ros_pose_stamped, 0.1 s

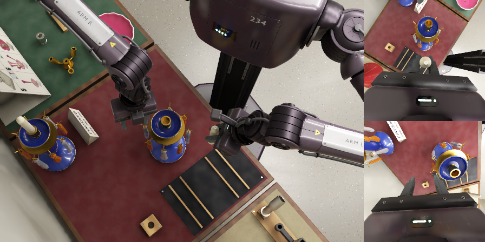R 379 -171 320, 14 -1 -99, -68 72 -10, 50. L 326 39 353, 2 -50 -87, -100 -5 0, 19. Base. Camera 656 92 1387, -30 -13 -95, -44 90 2
right_pose: {position: {x: 0.3794, y: -0.1714, z: 0.3203}, orientation: {x: -0.372, y: 0.926, z: -0.032, w: 0.061}}
right_gripper: {position: 0.0499}
left_pose: {position: {x: 0.3257, y: 0.0388, z: 0.3529}, orientation: {x: 0.699, y: -0.668, z: 0.185, w: 0.178}}
left_gripper: {position: 0.0191}
base: {forward: 0.0000, left: 0.0000, turn_left: 0.000}

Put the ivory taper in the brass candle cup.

right_pose: {position: {x: 0.4153, y: -0.2147, z: 0.3166}, orientation: {x: -0.370, y: 0.922, z: -0.054, w: 0.102}}
left_pose: {position: {x: 0.3195, y: -0.0082, z: 0.3553}, orientation: {x: 0.743, y: -0.618, z: 0.196, w: 0.165}}
left_gripper: {position: 0.0000}
